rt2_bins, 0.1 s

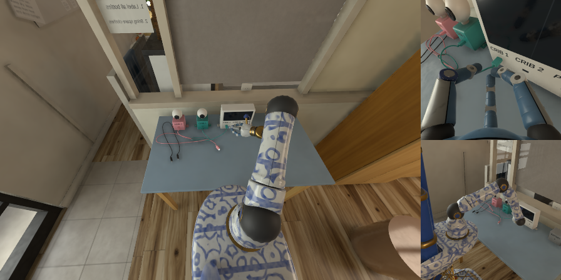R 627 -59 78, 63 63 -46, 26 -73 -63, 13, tips 0 -27 147, 7 4 147, -8 4 147. Base. Camera 14 145 786, 60 -5 -80, -9 -100 0

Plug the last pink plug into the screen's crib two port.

0 126 130 129 109 121 141 234 128 128 128 128 128 128 128 128 128 128 128 128
